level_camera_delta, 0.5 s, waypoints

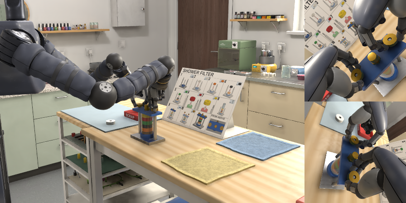R 3 366 1430, 0 100 -1, -29 1 96, 21, tips 20 29 124, 23 64 124, 6 66 125, -10 40 62, -21 39 56. L -64 367 1517, 0 100 -1, -93 -1 -37, 24, tips 15 -28 124, 24 -67 125, 6 -68 125, -10 -41 59, -22 -41 54. Base. Camera 1370, 0 23 97, 100 2 0

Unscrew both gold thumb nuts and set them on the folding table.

R501500501501484500504t498498500i500501500m500502500r500500501l501500500 L501500501501484500502t500501500i500498500m500500500r500500501l501500501 B501500500
